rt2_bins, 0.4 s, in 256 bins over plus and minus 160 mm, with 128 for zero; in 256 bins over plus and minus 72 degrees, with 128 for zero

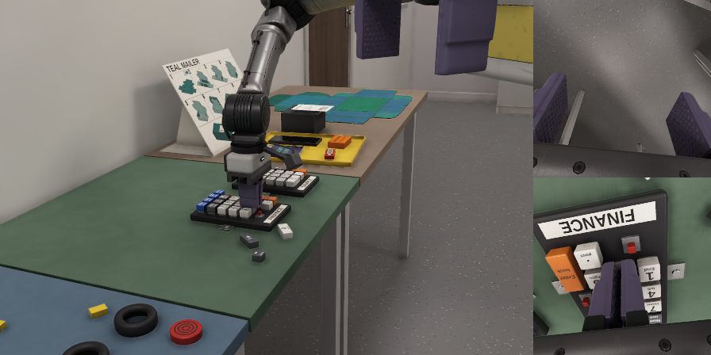R 331 -397 803, 1 0 -100, 71 70 0, 4. L 403 197 1154, 0 0 -100, 0 -100 0, 94. Camera 677 563 1207, -35 -88 -33, -92 38 -4

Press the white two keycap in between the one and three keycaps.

0 131 128 148 128 128 132 184 128 128 128 128 128 128 0
